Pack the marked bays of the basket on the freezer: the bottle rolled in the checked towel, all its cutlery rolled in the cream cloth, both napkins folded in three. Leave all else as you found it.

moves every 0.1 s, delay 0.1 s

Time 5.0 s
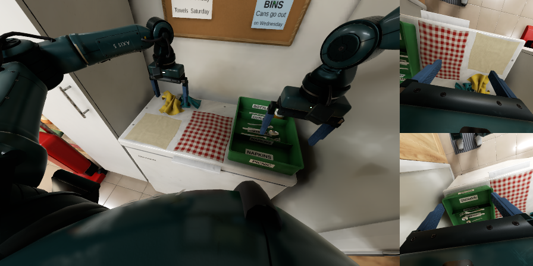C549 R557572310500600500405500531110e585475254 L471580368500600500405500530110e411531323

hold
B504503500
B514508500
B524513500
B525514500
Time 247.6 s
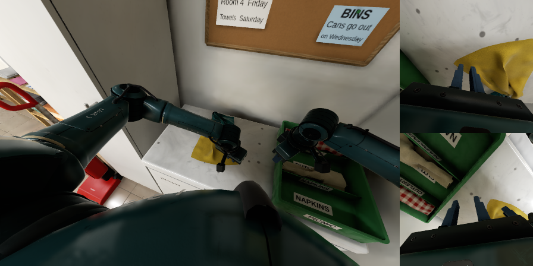C549 R571613318507598517418515445035e619564254 L532631331520595522421502561015e450557329

R492503504497489499500 L482498504497481501500
R491503504498489500500 L482498505497481501500
R491503505498489500497e496497509 L483498504496482502504
R491504505498489499500 L483498504496482502500
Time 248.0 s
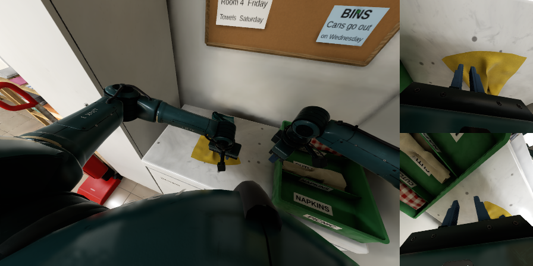C549 R567614320505599515428514432035e617563258 L524630333512597522407503537017e446558329

R490504505498489499500 L483499504496481502504
R490504505497489499500 L483499504497481501500
R490504505497489499500 L484499504497481501500
R490504505497489499500 L484499504497481502500
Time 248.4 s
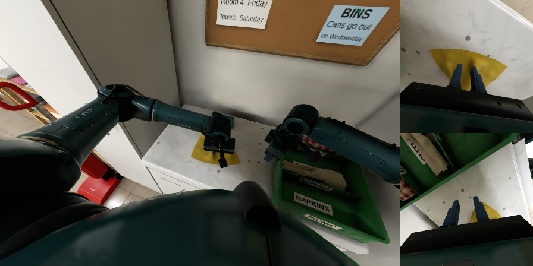C549 R563615322505599512440512421032e614563262 L517630334505598520401503510021e442558328

R489505504498489500500 L484500504496481502500
R489505505498489500497 L484500504496481501500
R490505505498489500500 L485500504497482501503
R490505505498489499500 L486500505497482501500
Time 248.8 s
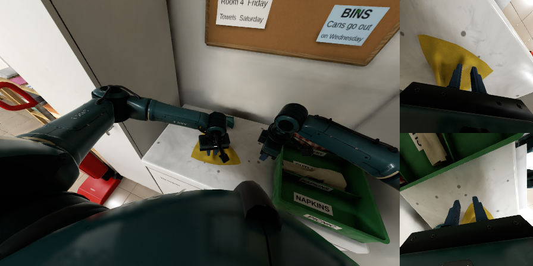C549 R559617324503600509454510412029e611564266 L511629336499599515401501483022e438559328

R490506504498489499500 L486500504497481500500
R490507505498489500500 L486501504497481499500
R490509505498489501500 L486502504497481499500
R489510505498488500500 L487502505498481499500
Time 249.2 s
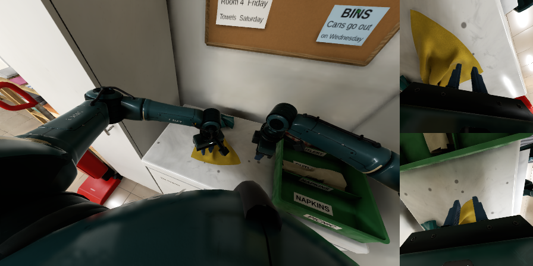C549 R555620326502600507468507405029e608565269 L505630338496599510410501457024e434560327

R489511504498488500500 L488503505498481498500
R489512505498488500500 L488504504498481498500
R489513505498489500497 L487504504498481498500
R488514505498489501500 L489504504498482498500
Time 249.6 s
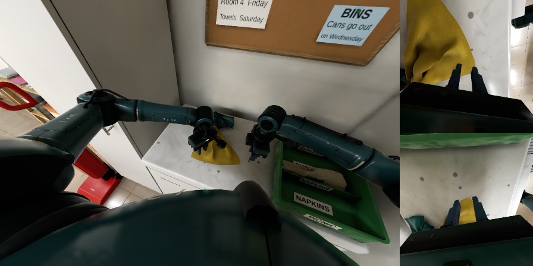C549 R550625327501600504485504401029e603566272 L500631340497600507425502434024e429561326

R489515505498488501500 L489505504497481498500
R489515505498488500500 L489506504497481498500
R488516505499488500500 L488506505498481498500
R488516505498489500500 L489506504498481498500
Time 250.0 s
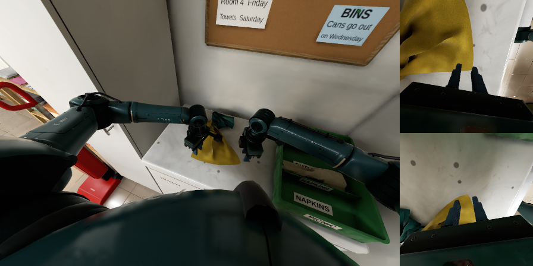C549 R545632330500600502502502400026e598568275 L495633341499600502446501416024e424563324

R489515505498490500500 L490506504498483499500
R493509504499493500500 L494504503498489499500
R497504501 L498501501
hold
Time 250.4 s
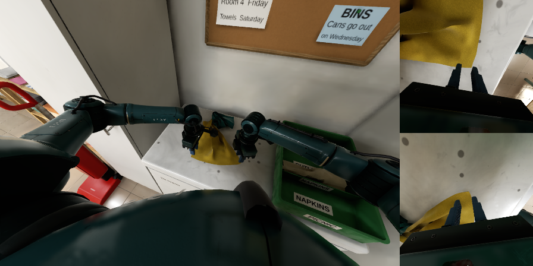C549 R542636331500600500513500401026e594570277 L492635342500600499461500408024e422564322

hold
R500508501 L500508500
R500516502 L500515499
R499520503 L501519499501500501500
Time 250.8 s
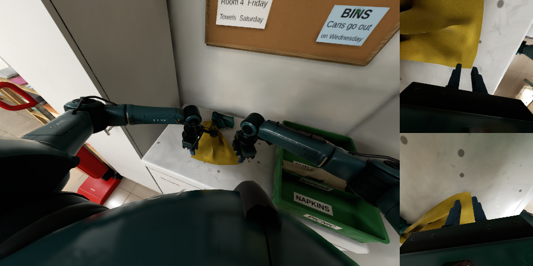C549 R542639331500600500512500401026e593571277 L492638342500600500461500408024e422565322

R499518503 L501517499
R499511502 L501511499
hold
L500500500
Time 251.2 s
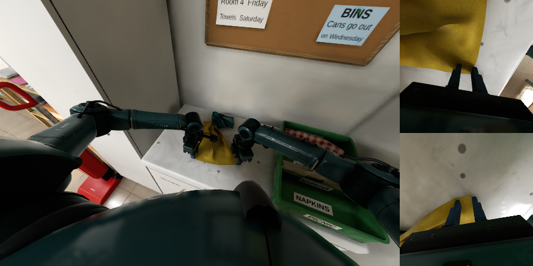C549 R541644332500600500512500401026e591573277 L493643342499600501461500408024e424567322

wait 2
R500502500 L500501500
R500503500 L500503500
R500504499 L500504500
R500504500500500500497 L500504500
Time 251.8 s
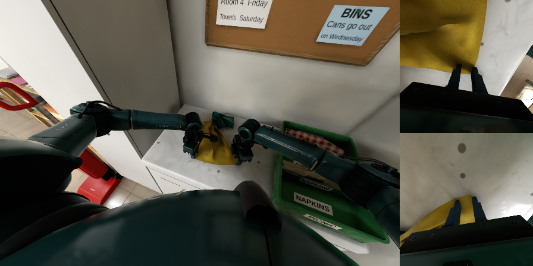C549 R541645332500600500512500401026e591574277 L492643342499600501461500408024e424567322

R500504500500500500496 L500504500
R500504500500500500508
hold
hold
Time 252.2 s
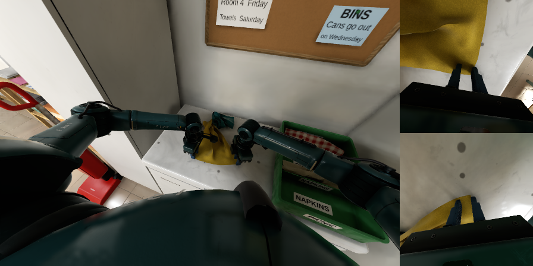C548 R541645332500600500512500401024e591574278 L493644342500600501461501408024e424567322

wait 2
R501504499500500500495 L500504500500500500496
R501504498 L499503499
R501504497500500500492 L498503497499500500494
R501504497 L498503496
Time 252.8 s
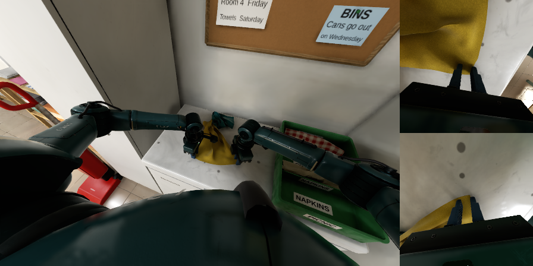C548 R541645332500600500512501401015e591574277 L492643342500600501461501408016e423567322

R501503497500500500496 L498504497500500500495
R501503496 L498504497
R501504496500500500495 L498504496499500500495
R501504496499500500495 L497504495499500500495
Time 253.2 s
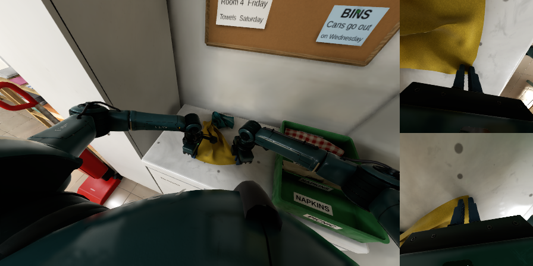C548 R541645331499600501512501401007e592574276 L492643341500600501461501408006e423567321

R501503497
hold
R501504499500500499500 L499503498
hold
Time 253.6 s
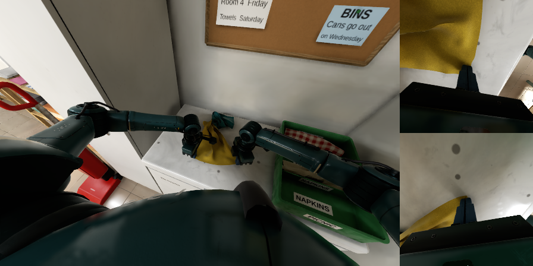C548 R541645330499600501512501401001e593574276 L492643340500600501461501408000e422567321

hold
L499504499
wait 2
R500501500 L499501499499500501500
R500498501499500499521 L499498500498500501522
R499496504499498499500 L501496503
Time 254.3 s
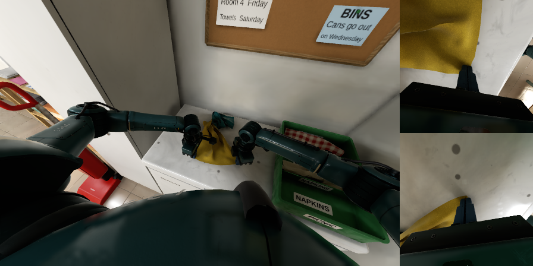C548 R541645330500600500512500401002e593574276 L491643340500600500461500408000e422567321

R497496508499496500532 L503496507499500500535
R495497511500495500500 L504498509
R495499512500496500500 L504499510
R497501509500497500500 L502501507
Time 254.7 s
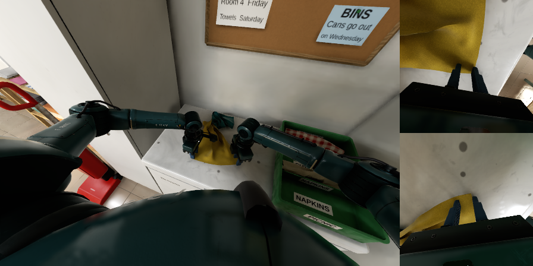C549 R540644333500600500517499402037e589573279 L493642343500600499461499408034e424567322

R498503505 L501503504
R500504501 L501504501
R500505500 L500504500
L500503499
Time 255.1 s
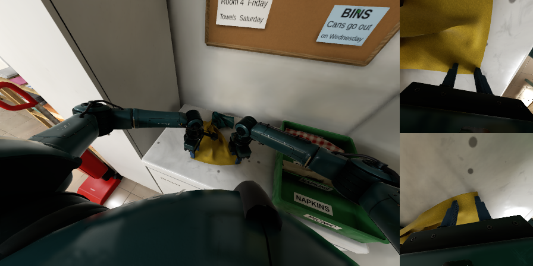C549 R540645335500600499519499402038e588573279 L493643344499600499461499408038e425567322

hold
L500502500
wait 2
R500503500 L500503500
hold
R500504500
L500504499
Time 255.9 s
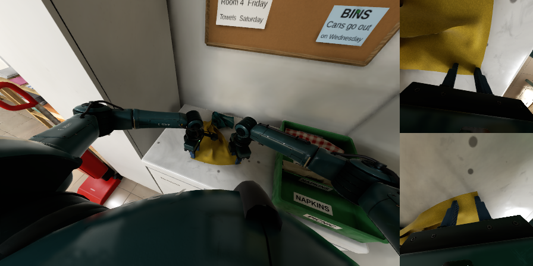C548 R540645335500600500519500402038e588573280 L493643345500600500461500408038e425567322

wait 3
R500504500500500500495 L500504500499500500495
R500504501 L500504501
R500504502500500500494 L500504502499500500494
R500504503 L500504502
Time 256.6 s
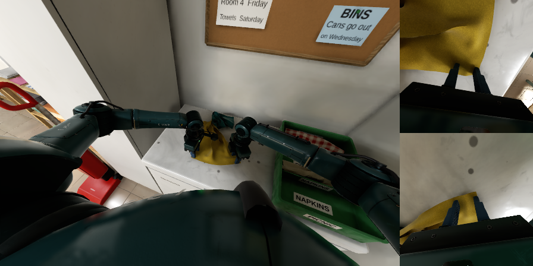C548 R539645336500600500519500402029e587573280 L493643345500600500461500408029e425567322

R500504503499500500495 L501504502499500501495
R500504504 L501504503
R500504503500501500496 L501504503500500500496
R500504503 L500504503
